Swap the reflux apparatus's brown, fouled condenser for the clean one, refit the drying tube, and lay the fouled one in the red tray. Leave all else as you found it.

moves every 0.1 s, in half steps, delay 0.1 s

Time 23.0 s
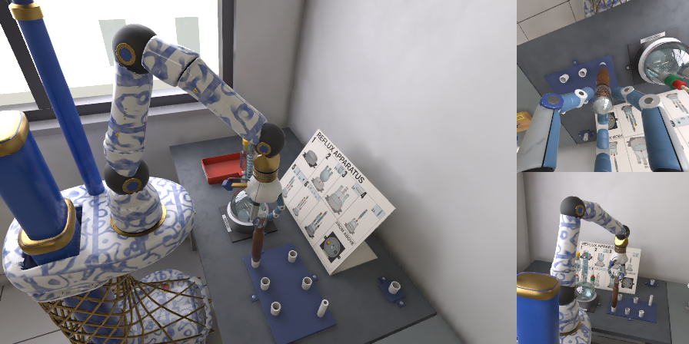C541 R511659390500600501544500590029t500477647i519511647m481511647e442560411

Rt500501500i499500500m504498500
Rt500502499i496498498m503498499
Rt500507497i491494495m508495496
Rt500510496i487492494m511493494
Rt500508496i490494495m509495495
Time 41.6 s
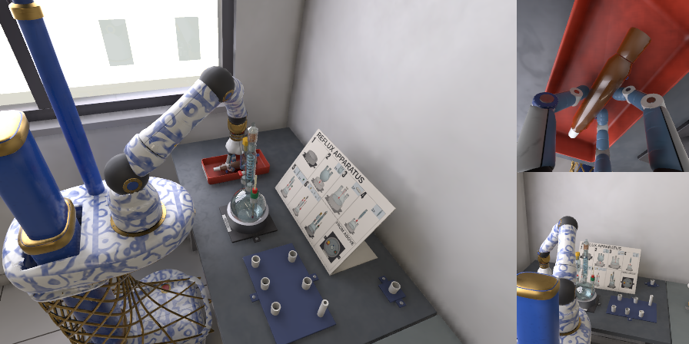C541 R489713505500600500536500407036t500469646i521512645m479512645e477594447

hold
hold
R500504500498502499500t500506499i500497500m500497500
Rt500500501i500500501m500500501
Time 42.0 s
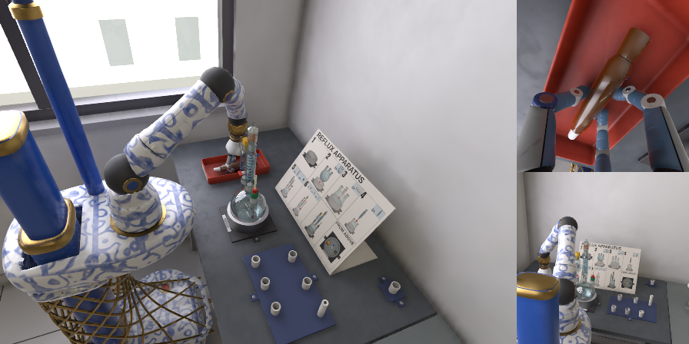C541 R489714505500600500536500407036t500469646i521512645m479511645e477594447

Rt500499500i501500500m499500500
Rt500499500i502501500m498500500
Rt500498499i503501499m497501499
Rt500497500i503501500m497501500
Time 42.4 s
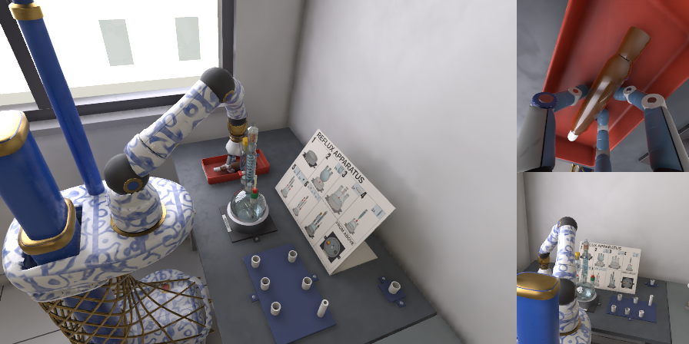C541 R489714505500600500535500406040t500467647i522513645m478513645e477595448

Rt500496500i507504501m492504501
Rt500498500i507504501
Rt500501500
Rt500501500m497502501
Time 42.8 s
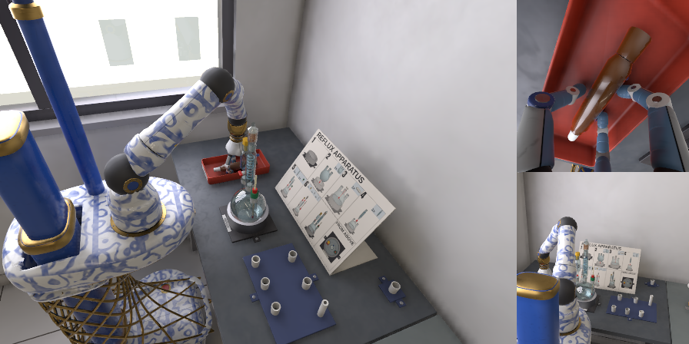C541 R489714505500600500535500406053t500464647i529517646m471516646e477595448

R500486500t500496500i506503500m494504501
R500466500t500494500i506503500e498482483
R499438498t500496500e493468471
R500410500t500493500i507504500m493504500
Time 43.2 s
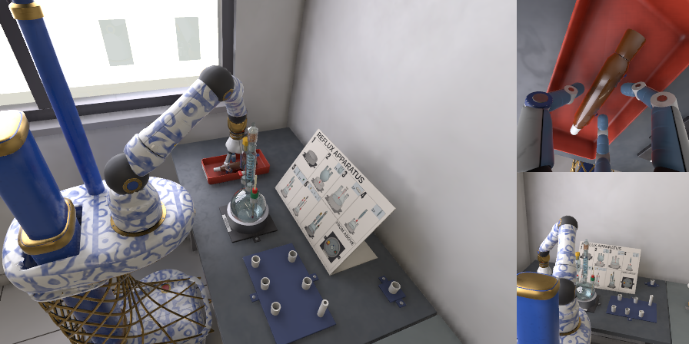C541 R489710505500600500535500406063t500460647i534520646m466520647e477593447

R500396500t500490500i509505500m490505500
R500394500
R500408500
R500430500
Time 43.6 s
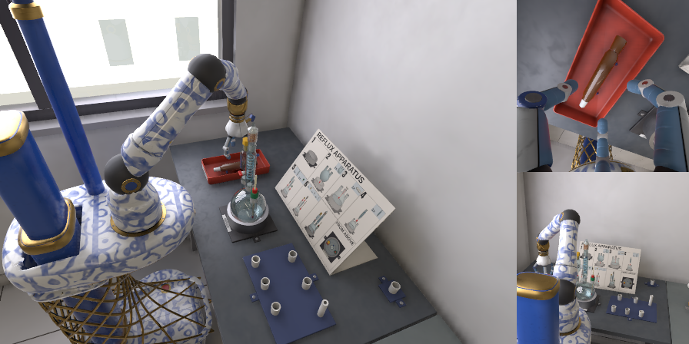C541 R489687505501600500535500406083t500450647i543524646m457524647e470581438

R500460500e495490486
R499484502
R502496501
hold
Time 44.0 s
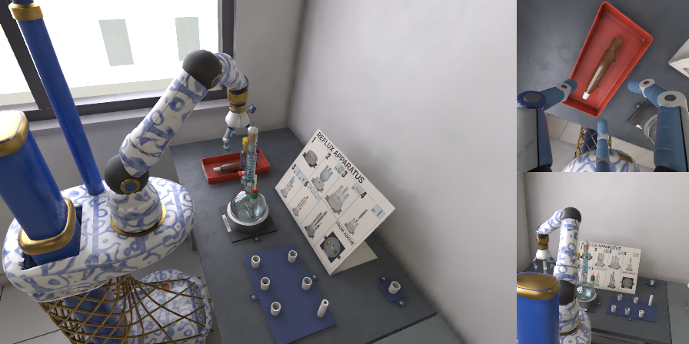C541 R489682505500600500535500406084t500450647i543525646m456525647e470579436

hold
hold
hold
hold
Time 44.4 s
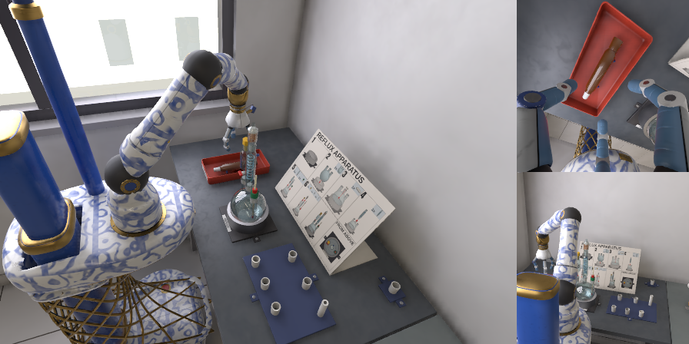C541 R489682505500600500535500406084t500450647i543525646m456525647e470579436

hold
hold
hold
hold
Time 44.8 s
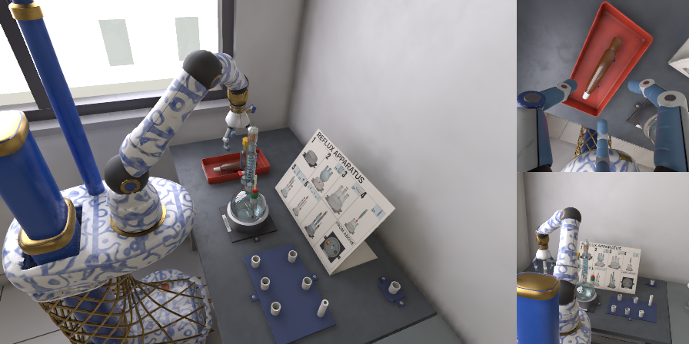C541 R489682505500600500535500406084t500450647i543525646m456525647e470579436

done
